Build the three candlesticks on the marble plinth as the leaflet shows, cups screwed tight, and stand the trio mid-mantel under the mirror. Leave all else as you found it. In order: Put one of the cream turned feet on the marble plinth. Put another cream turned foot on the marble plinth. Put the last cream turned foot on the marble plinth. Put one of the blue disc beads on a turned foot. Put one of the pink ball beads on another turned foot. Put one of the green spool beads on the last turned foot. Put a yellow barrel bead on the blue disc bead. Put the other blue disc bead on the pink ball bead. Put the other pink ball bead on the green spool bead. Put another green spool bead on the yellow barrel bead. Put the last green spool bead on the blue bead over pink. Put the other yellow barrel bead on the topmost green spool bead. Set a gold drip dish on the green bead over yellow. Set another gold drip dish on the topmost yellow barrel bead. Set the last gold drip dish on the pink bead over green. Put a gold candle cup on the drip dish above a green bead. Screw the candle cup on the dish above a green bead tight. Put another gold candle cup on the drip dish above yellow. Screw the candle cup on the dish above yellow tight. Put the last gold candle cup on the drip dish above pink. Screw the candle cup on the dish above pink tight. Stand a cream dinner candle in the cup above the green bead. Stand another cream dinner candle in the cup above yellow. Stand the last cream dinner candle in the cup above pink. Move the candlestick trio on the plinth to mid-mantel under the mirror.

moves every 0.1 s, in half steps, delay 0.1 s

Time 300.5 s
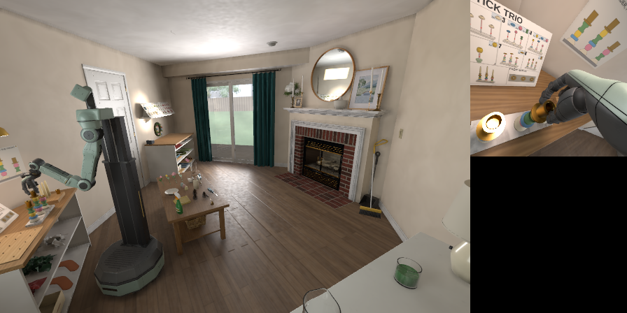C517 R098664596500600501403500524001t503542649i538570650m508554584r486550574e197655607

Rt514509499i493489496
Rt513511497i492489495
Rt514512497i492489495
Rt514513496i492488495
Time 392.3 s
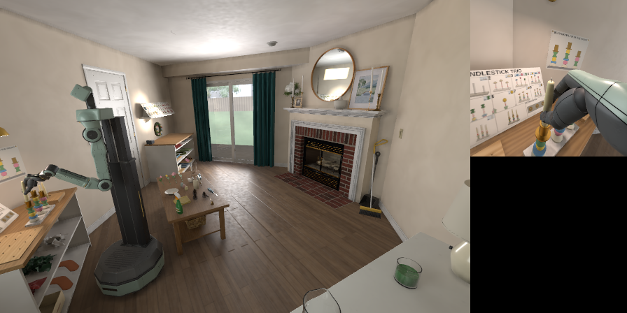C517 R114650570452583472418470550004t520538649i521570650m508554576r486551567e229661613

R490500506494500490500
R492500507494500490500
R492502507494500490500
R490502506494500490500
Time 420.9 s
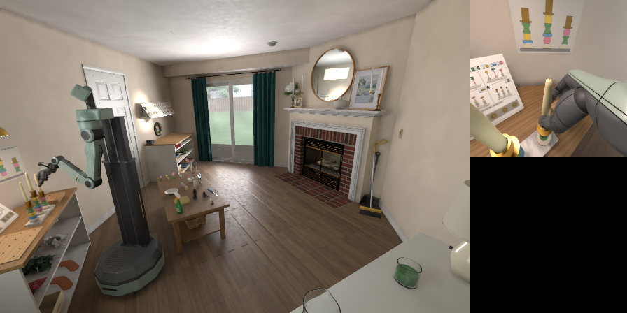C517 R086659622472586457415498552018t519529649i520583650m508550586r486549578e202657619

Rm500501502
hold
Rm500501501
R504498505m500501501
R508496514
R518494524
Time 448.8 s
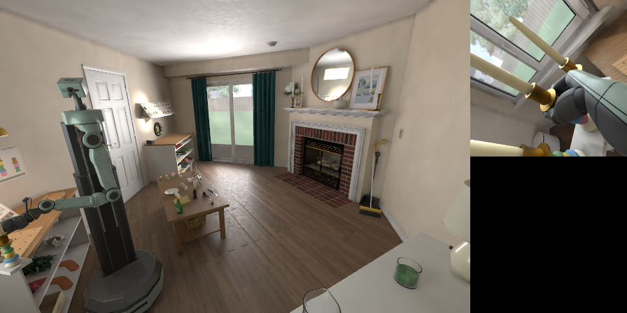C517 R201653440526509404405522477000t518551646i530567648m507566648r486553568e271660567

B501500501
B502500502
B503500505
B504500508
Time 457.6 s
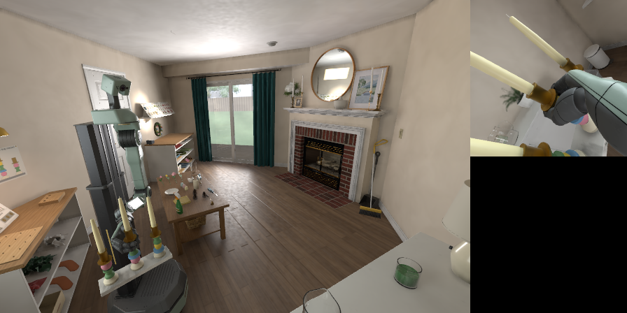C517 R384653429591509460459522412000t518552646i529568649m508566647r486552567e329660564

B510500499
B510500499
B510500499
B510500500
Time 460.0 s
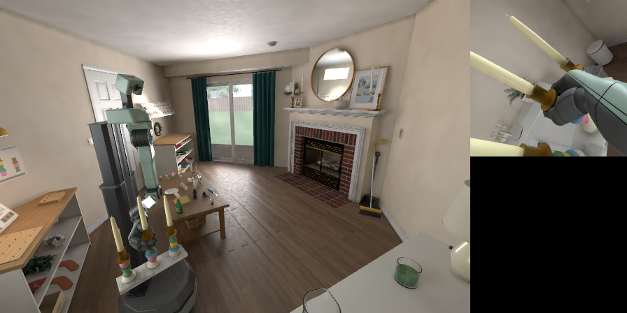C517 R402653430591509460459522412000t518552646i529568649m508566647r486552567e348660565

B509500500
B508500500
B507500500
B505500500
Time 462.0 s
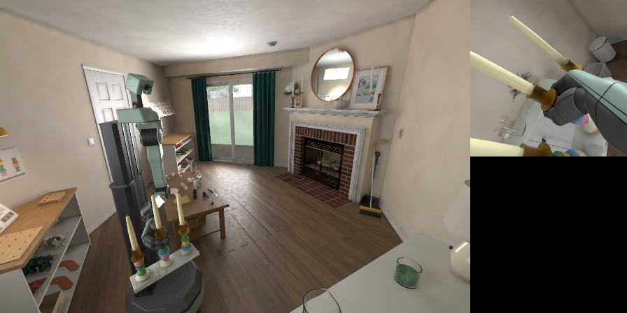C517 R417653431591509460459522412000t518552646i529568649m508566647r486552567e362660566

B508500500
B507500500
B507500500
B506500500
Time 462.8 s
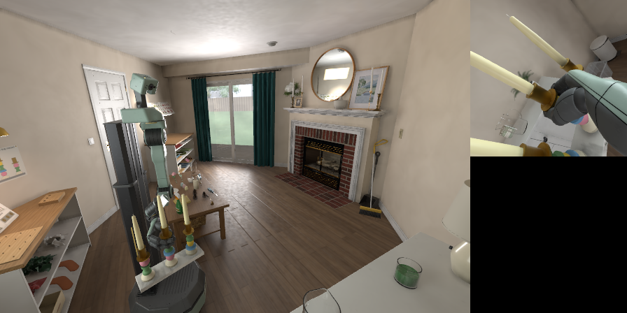C517 R422653432591509460459522412000t518552646i529568649m508566647r486552567e368660567

B504500501
B506500500
B508500500
B509500500
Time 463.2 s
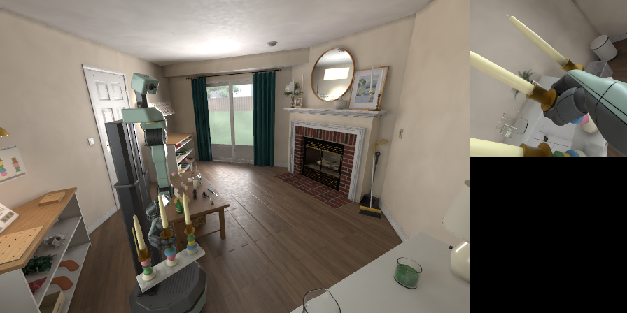C517 R424653432591509460459522412000t518552646i529568649m508566647r486552567e369660567

B509500500
B508500500
B506500500
B504500500
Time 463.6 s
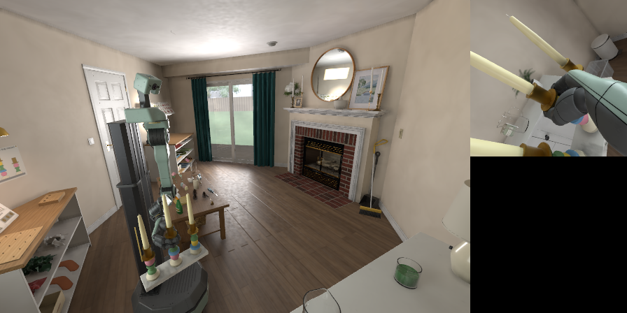C517 R428653432591509460459522412000t518552646i529568649m508566647r486552567e373660567

hold
B501500500
B502500501
B504500502
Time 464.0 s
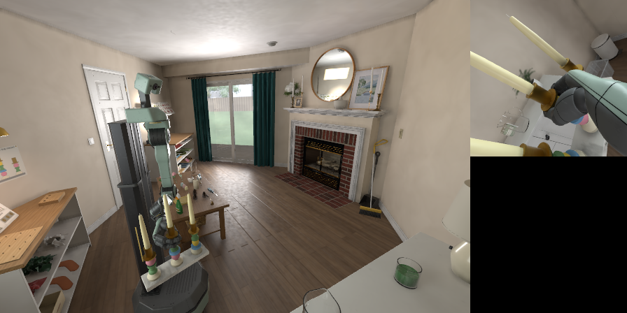C517 R428653432591509460459522412000t518552646i529568649m508566647r486552567e374660567

B506500503
B507500503
B508500504
B509500504
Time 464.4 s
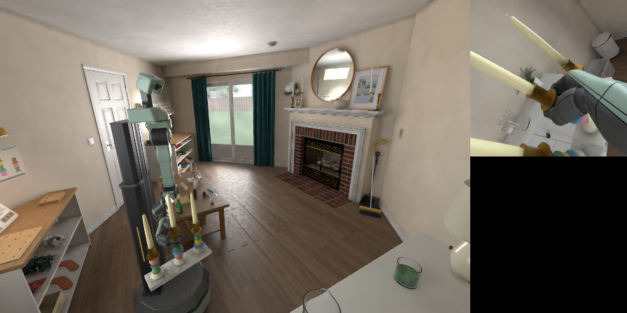C517 R432653433592509461460522411000t518552646i529568649m508566647r486552567e377660567

B509500504
B510500505
B510500505
B510500504
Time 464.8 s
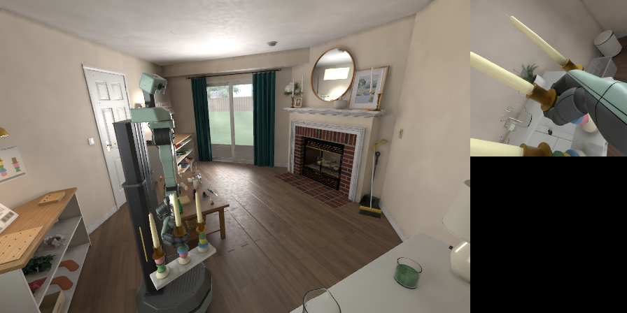C517 R438653435592509462461522411000t518552646i529568649m508566647r486552567e380660568

B510500504
B509500504
B508500504
B507500504
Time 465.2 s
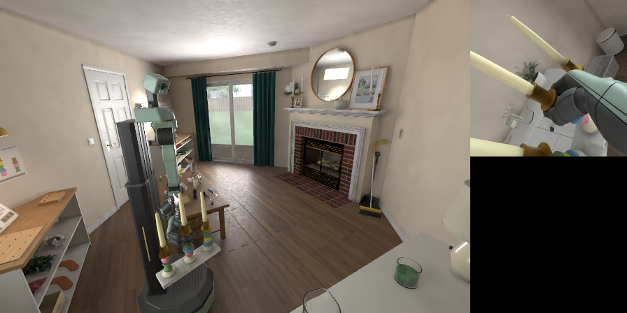C517 R444653436593509463462522410000t518552646i529568649m508566647r486552567e385660569

B506500503
B505500502
B504500501
hold
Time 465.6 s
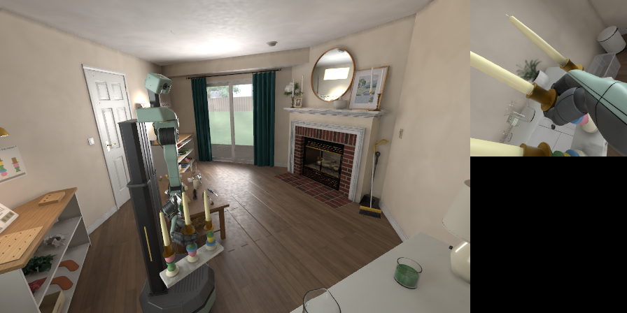C517 R447653437593509464463522410000t518552646i529568649m508566647r486552567e387660569

hold
B501500501
B503500502
B505500502
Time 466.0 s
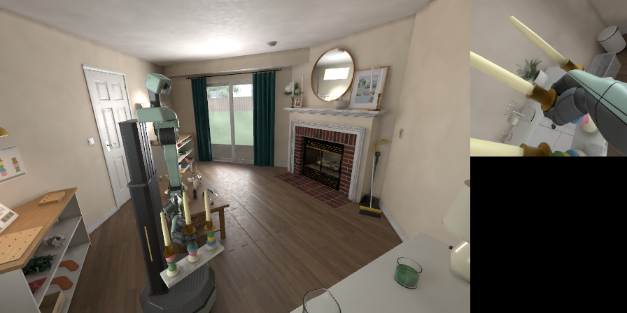C517 R448653437593509464463522410000t518552646i529568649m508566647r486552567e388660569

B506500503
B507500504
B508500504
B509500504
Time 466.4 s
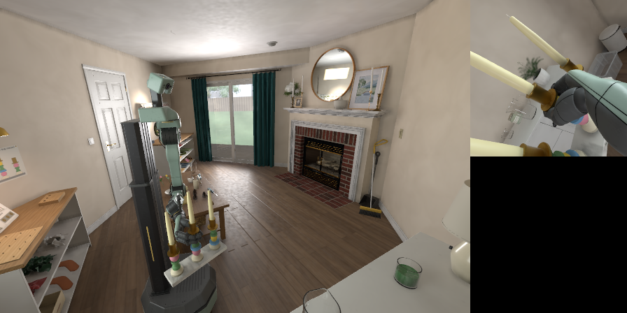C517 R452653438593509465464522409000t518552646i529568649m508566647r486552567e390660570

B510500504
B510500505
B510500505
B510500504
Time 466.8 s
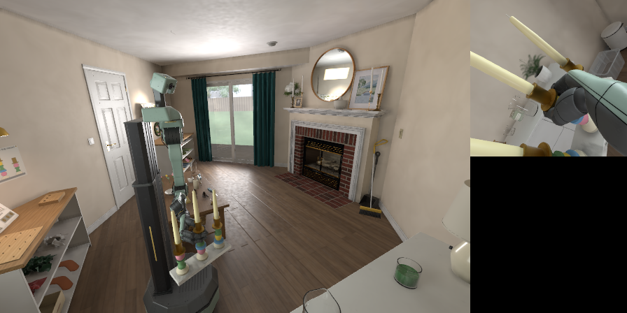C517 R458653440594509466465522409000t518552646i529568649m508566647r486552567e394660571

B510500504
B509500504
B508500504
B507500503
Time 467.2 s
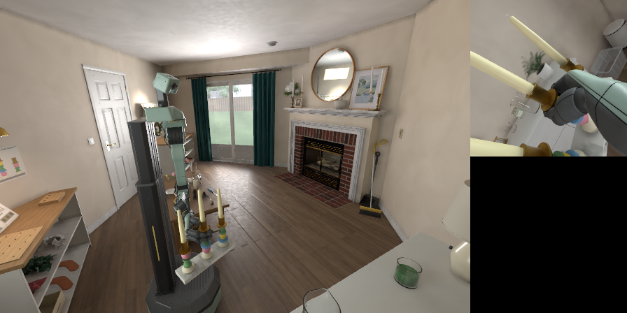C517 R463653442594509467466522409000t518552646i529568649m508566647r486552567e398660571

B505500502
B504500502
hold
hold
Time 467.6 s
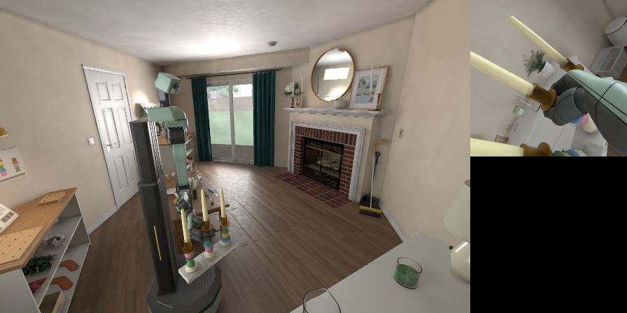C517 R466653443594509468467522408000t518552646i529568649m508566647r486552567e401660572

B501500500
B503500501
B504500502
B505500503
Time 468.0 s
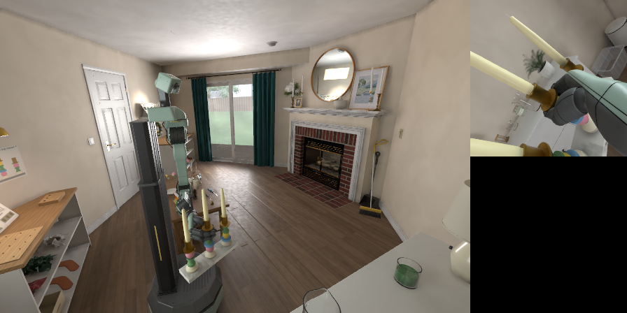C517 R467653443594509468467522408000t518552646i529568649m508566647r486552567e401660572

B507500503
B508500503
B509500504
B509500505
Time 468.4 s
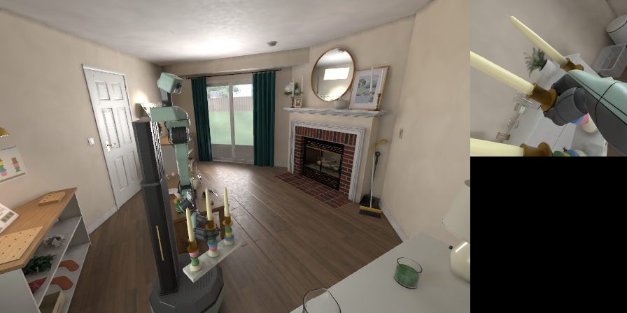C517 R471653444595509469468522408000t518552646i529568649m508566647r486552567e404660573

B510500505
B510500504
B510500504
B510500505
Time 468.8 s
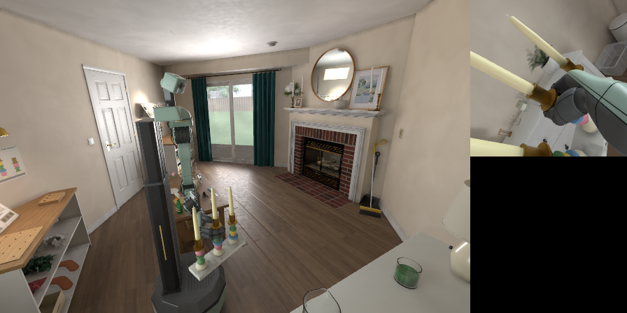C517 R477653446595509471469522407000t518552646i529568649m508566647r486552567e408660574

B509500505
B508500504
B507500503
B506500502
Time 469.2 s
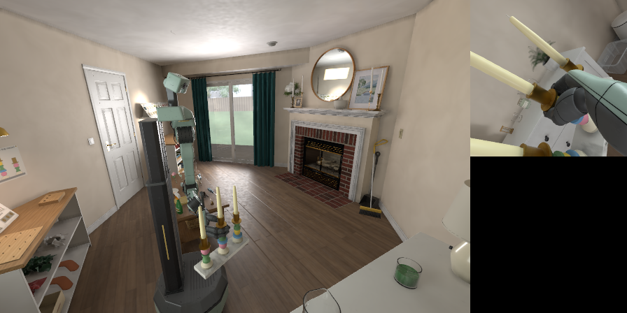C517 R483653448596509472470522407000t518552646i529568649m508566647r486552567e412660575

B505500502
B504500502
hold
hold
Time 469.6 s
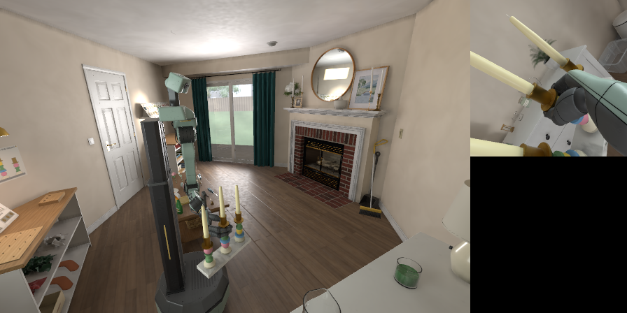C517 R485653449596509472471522407000t518552646i529568649m508566647r486552567e414660575

B501500500
B503500501
B505500502
B506500503
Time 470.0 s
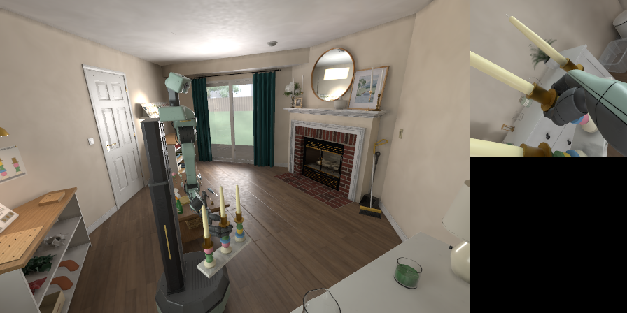C517 R486653449596509473471522407000t518552646i529568649m508566647r486552567e415660576

B507500503
B508500504
B509500505
B510500505
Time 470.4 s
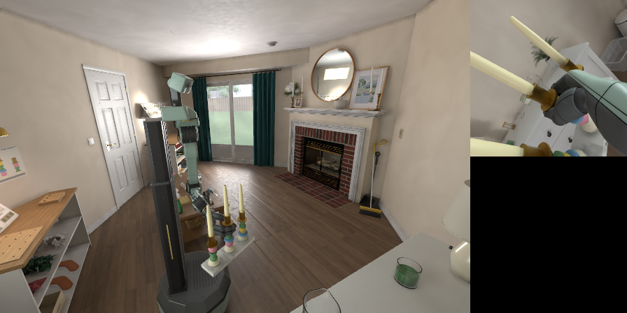C517 R491653451596509474472522407000t518552646i529568649m508566647r486552567e417660576

B511500504
B510500504
B510500505
B509500505
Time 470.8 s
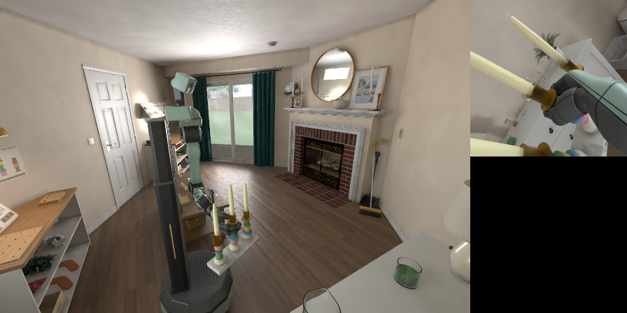C517 R497653453596509475473522406000t518552646i529568649m508566647r486552567e422660578

B509500504
B508500503
B507500503
B505500503
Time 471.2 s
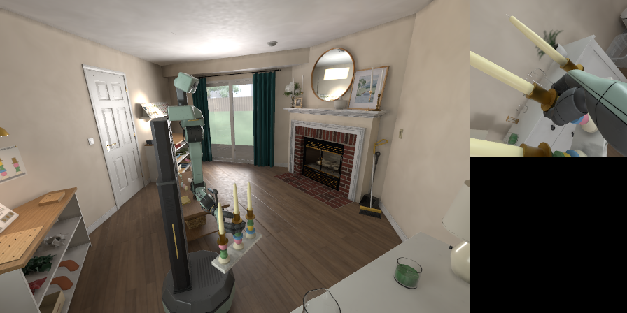C517 R502653455597509476475522406000t518552646i529568649m508566647r486552567e425660579

B504500502
hold
B501500500
B501500500
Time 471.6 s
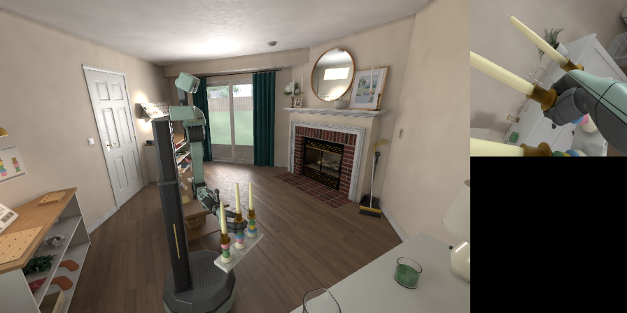C517 R504653456597509477475522406000t518552646i529568649m508566647r486552567e427660579

B503500501
B504500502
B505500502
B507500503
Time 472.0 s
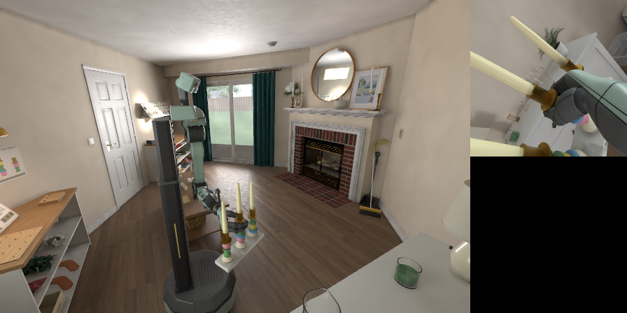C517 R505653457597509477475522406000t518552646i529568649m508566647r486552567e428660580

B508500504
B509500504
B509500504
B510500505
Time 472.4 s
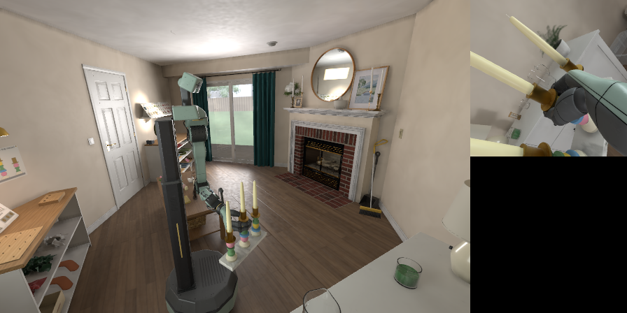C517 R510653459597509478476522405000t518552646i529568649m508566647r486552567e431660581

B510500505
B510500505
B510500504
B509500504
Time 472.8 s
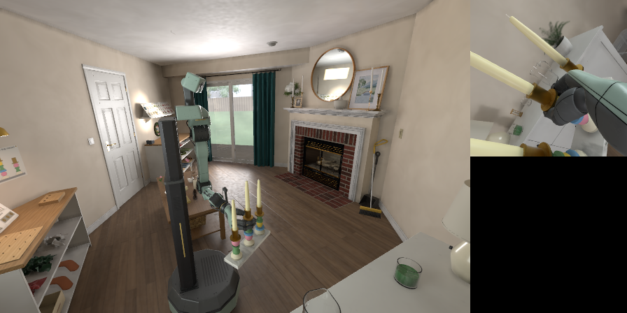C517 R516653461597509479478522405000t518552646i529568649m508566647r486552567e435660582

B508500504
B507500504
B506500503
B505500502
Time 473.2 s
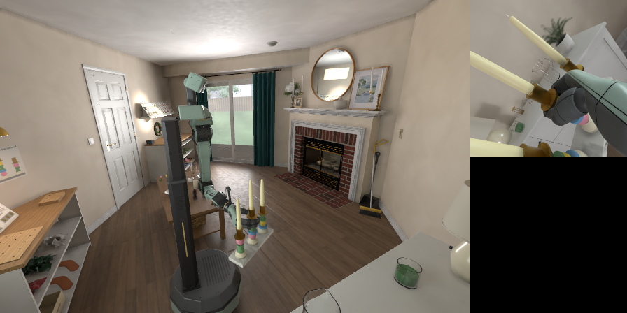C517 R520653464598509481479522405000t518552646i529568649m508566647r486552567e438660583

B504500501
hold
hold
B501500501
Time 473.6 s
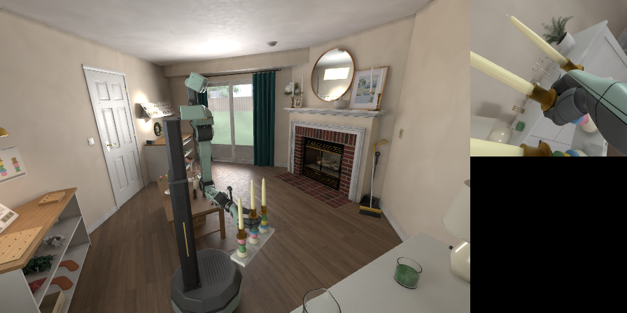C517 R522653464598509481479522405000t518552646i529568649m508566647r486552567e440660584

B503500501
B505500502
B506500503
B507500504
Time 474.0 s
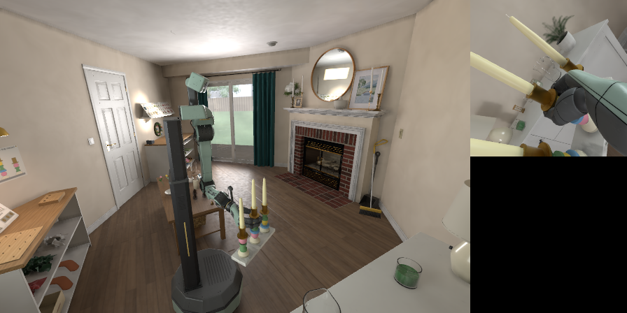C517 R524653465598509481480522405000t518552646i529568649m508566647r486552567e441660584

B508500504
B509500504
B510500504
B510500505
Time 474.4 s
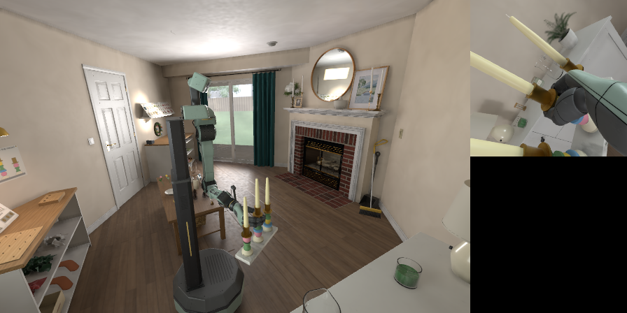C517 R528653467598509482481522404000t518552646i529568649m508566647r486552567e444660586

B510500505
B510500505
B510500504
B509500504
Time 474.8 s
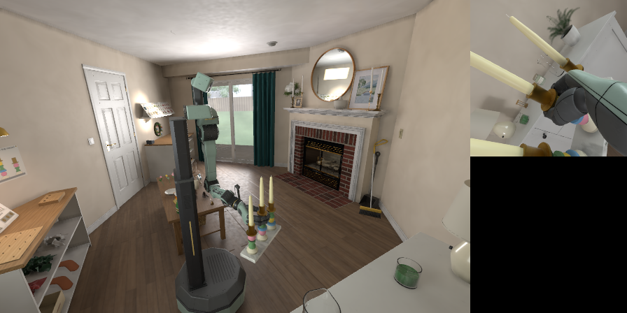C517 R534653470598509484482522404000t518552646i529568649m508566647r486552567e448660587

B508500504
B507500503
B505500502
B504500502
